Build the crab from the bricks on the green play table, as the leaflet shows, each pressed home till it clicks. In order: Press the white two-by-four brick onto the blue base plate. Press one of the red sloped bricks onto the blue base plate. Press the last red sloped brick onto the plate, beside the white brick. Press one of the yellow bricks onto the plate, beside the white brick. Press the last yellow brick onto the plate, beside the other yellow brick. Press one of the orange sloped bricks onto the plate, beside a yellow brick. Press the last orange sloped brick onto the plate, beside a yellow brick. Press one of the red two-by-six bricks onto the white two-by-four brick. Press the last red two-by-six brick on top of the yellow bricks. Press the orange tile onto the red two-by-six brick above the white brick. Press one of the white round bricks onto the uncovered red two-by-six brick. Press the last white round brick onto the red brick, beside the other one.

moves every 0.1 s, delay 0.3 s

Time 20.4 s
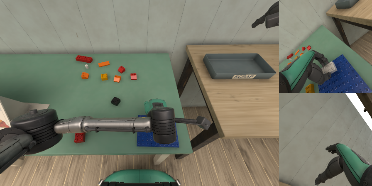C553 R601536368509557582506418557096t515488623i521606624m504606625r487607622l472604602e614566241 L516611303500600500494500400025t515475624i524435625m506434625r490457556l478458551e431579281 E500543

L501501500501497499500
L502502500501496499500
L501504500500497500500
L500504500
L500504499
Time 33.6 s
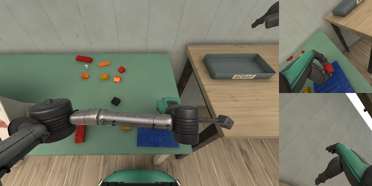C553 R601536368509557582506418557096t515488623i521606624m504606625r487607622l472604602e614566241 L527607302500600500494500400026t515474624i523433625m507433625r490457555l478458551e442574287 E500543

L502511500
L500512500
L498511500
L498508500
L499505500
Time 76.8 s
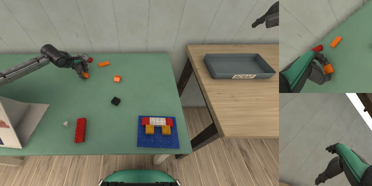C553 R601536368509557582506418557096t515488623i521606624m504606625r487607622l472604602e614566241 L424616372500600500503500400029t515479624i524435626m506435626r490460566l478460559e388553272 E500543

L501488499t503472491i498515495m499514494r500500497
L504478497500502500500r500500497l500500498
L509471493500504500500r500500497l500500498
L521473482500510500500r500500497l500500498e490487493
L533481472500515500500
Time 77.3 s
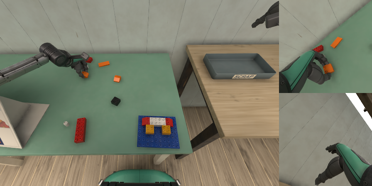C553 R601536368509557582506418557096t515488623i521606624m504606625r487607622l472604602e614566241 L424614372500600500503500400026t515476624i524435625m506435625r490460562l479460556e387552272 E500543

L540489467500518500500r500499497l500499498
L542494466500519499500
L543498466499519499500
L542498466499519500500r499499499l500499498
L542498466499520500500
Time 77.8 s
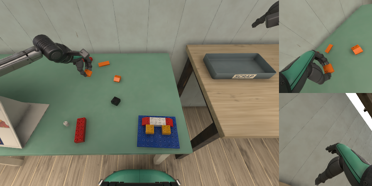C553 R601536368509557582506418557096t515488623i521606624m504606625r487607622l472604602e614566241 L436603362499600501484500401026t515476624i524435625m506435625r490460558l479460553e383548268 E500543

L542498466500520499500
L542499466500519499500r500498499e502500503
L542499466500519500500
L542498466499519500500
L542498466499519499500
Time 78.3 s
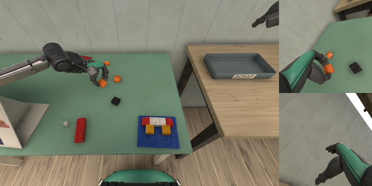C553 R601536368509557582506418557096t515488623i521606624m504606625r487607622l472604602e614566241 L458602344500600501451500413026t515476624i524435625m506435625r490458556l478459551e382549267 E500543

L542498467499519499500
L542498467500519500500
L542498466500519500500
L541498466500519499500
L541498466500519499500e520505519
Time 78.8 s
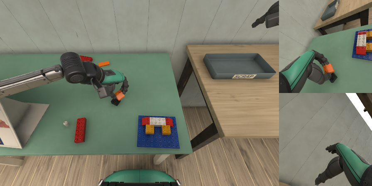C553 R601536368509557582506418557096t515488623i521606624m504606625r487607622l472604602e614566241 L479601326500600500425500434026t515476624i524435625m506435625r490457556l478459551e386551271 E500543

L541497467500519500500
L542497467500519500500
L542498467499519500500
L541499467499518500500
L539500469500517499500
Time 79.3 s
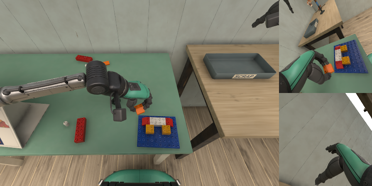C553 R601536368509557582506418557096t515488623i521606624m504606625r487607622l472604602e615566241 L501600309500600501407500463026t515476624i524435625m506435625r490457556l478459551e396554280 E500543

L534503472500516499500
L529506476500514499500
L522510482500510500500
L516511487500507500500
L509510493
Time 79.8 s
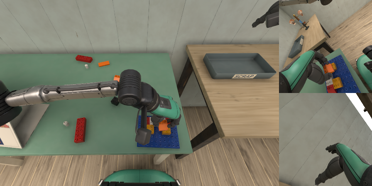C553 R601536367509557582506418557096t515488623i521606624m504606625r487607622l472604602e614566241 L521600292500600500400500494026t515476624i524435625m506435625r490457556l478459551e413559289 E500543

L503508497
L500504500500500499500
L500502500
L500500500
hold
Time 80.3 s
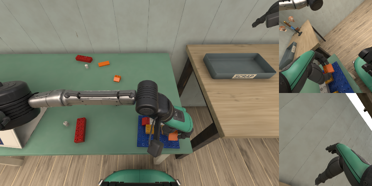C553 R601536367509557582506418557096t515488623i521606624m504606625r487607622l472604602e614566241 L528606286500600500400500505026t515476624i524435625m506435625r490457556l478459551e420562291 E500543

hold
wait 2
L500502499
L501504498500501500500
L501507498
L501508499
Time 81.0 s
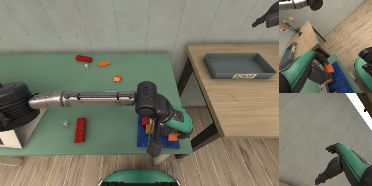C553 R601536367509557582506418557096t515488623i521606624m504606625r487607622l472604602e614566241 L528606286500600500400500506026t515476624i524435625m506435625r490457556l478459551e420562290 E500543

L500510500
L500509500
L500509501e500499500
L500507501e501499500
L500506501
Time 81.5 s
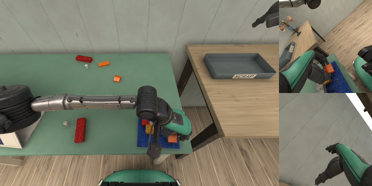C553 R601536367509557582506418557096t515488623i521606624m504606625r487607622l472604602e614566241 L529610285500600500400500507026t515476624i524435625m506435625r490457556l478459551e421564290 E500543

L500505500
hold
hold
hold
hold
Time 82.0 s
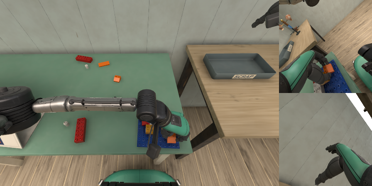C553 R601536368509557582506418557096t515488623i521606624m504606625r487607622l472604602e614566241 L529614286500600500400500507026t515476624i524435625m506435625r490457556l478459551e420565289 E500543

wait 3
L500502500t502468488i498517494m500515494
L500504500t503467487i498518494m500516493
L500506500
L500508500i497518494
L500509499
L500509499
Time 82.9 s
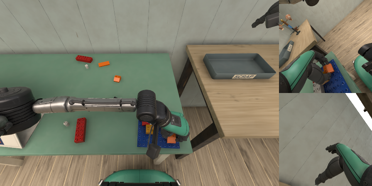C553 R601536368509557582506418557096t515488623i521606624m504606625r487607622l472604602e614566241 L529615286501600500400501506025t515475624i524435625m506435625r490457556l478459551e421565289 E500543

L499509500
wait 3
Ri501500500r500492501l500499501
Ri502500500m501500500r500462496l502480507
Rm502500500r502437471l505448498
Ri502500500m502500500r502447450l507438471
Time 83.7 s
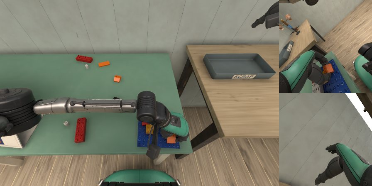C553 R601536368509557582506418557096t515488623i521606624m504606625r487607622l472604602e615566241 L529616286501600501400501506025t515476624i524436625m506436624r490457556l478459551e421566289 E500543

Rr502475452l505460452
Rr501496474l502487464
Rl500500483
Rr500500498
R498502501499499500500t500505501i500491501m500494500r500500498l500501497 L500506500t502482496i499509498m499508498
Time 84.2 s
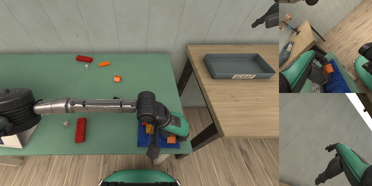C553 R601536368509557582506418557096t515488623i524605624m506606625r489540576l479538577e615566241 L529616286501600501400501506025t515476624i524436625m506436624r490457556l478459551e421566289 E500543

R494504500498498500500t500511501i500486501m500489500 L500502500t499500500i500501500m500501500
R485507500497495500500t500511501i500487500m500488500 L500500500500500500500t500501500i500499500m500499500
R475512500495492501500t500513500i500489500m500488500 L500500500t500501500i500498500m500499500
R465516499493489500500t500512500i500495500m500488500 L499496500t500501500i500498500m500498500
R457519499491487500500t500505500i500494500m500495500 L499491500t500502500i500497500m500497500
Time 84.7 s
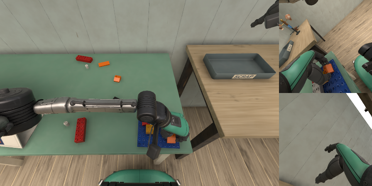C553 R600536368508558581505419558090t515493624i524596626m506600625r490540566l478539560e615565241 L529615286501600500400501506027t515477624i524435626m506435625r490457556l478459551e421566289 E500543

R453522499489485499500t500505500m500495500 L497481501500499499500t500507500i500491500m500490500r500502504l500501503
R452523499489485499500t500505500m500498500 L492472504500497498500t500510500i500486500m500486500r500501503
R451523499489485498500t500516499i499494500m500493499r500501498l501500498 L482466509500493496500t500507500m500489500r500502507l501502506
R450523499490484498500t500502500i500499500m500499500r500501500l501500500 L470465516500489494500r500500504l501501503
R450523500490484497500t500497500i500501500r500500501 L460468521500486492500r500500504
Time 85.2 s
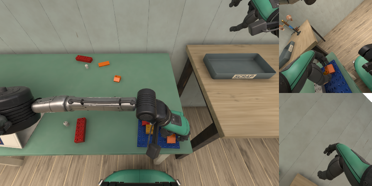C553 R581546367493569572493427568063t515507624i524584625m506586625r490540566l478539560e617560243 L528612286501600501400501506036t515481624i524430626m506430625r490457557l478459551e420564289 E500543

R450523500490484496500l500500501 L455471522501484491500r500500502l500500502
R450523500490484496500 L454474522501484491500r500500502e449481466
R450523499490485496500 L454475523502483491500e453478463
R450523499491485495500 L454475524502483492500r500501501l500500502
R450524499491485494500 L454476523503483492500r500501501
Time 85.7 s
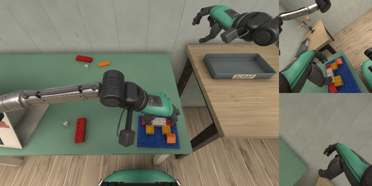C553 R555558367479581554470442575057t515512624i524583625m506584625r490540566l479539560e613560253 L513595295513599503402513486054t515488624i524419626m506419625r490459564l479461557e400558282 E500543

R450523500492485494500 L455476523503484491500r500501501l501500501
R449523499492485493500 L455476523504484492500
R449523499492485493500 L455476523504483492500
R450523499492485493500 L455476522505483492500
R450524500493485492500 L455476523506483493500
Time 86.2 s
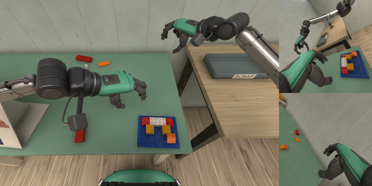C553 R529571367475591533445458572058t515511624i524583625m506584625r490540566l479539560e601564269 L490581308526596513414529459054t515488624i524418626m506419625r490460565l478461559e378546261 E500543

R449524500494485492500 L455476523506483493500
R449524499495485492500 L455476523506483493500
R449523499495485491500 L455476523507483494500
R450523499495485491500 L456476523508483495500
R452524498496486491500 L456476523508483495500
